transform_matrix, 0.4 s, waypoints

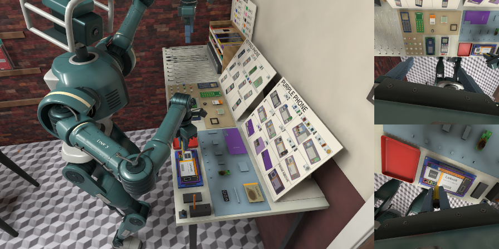R 391 -104 98, 0 0 -100, 72 -70 0, 13. L 381 263 401, 0 0 -100, 0 -100 0, 110. Base. Camera 488 -760 776, -9 75 -65, 99 11 -2
right matrix: 0.699 0.715 0.000 0.391 0.715 -0.699 0.001 -0.104 0.001 0.000 -1.000 0.098; gripper: 0.013
left matrix: 1.000 0.000 0.000 0.381 0.000 -1.000 -0.001 0.263 0.000 0.001 -1.000 0.401; gripper: 0.110
base: 0.000 0.000 0.000

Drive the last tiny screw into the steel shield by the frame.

right matrix: 0.536 0.844 0.000 0.391 0.844 -0.536 0.001 -0.104 0.001 -0.001 -1.000 0.092; gripper: 0.000
left matrix: 1.000 0.000 0.000 0.381 0.000 -1.000 -0.001 0.263 0.000 0.001 -1.000 0.400
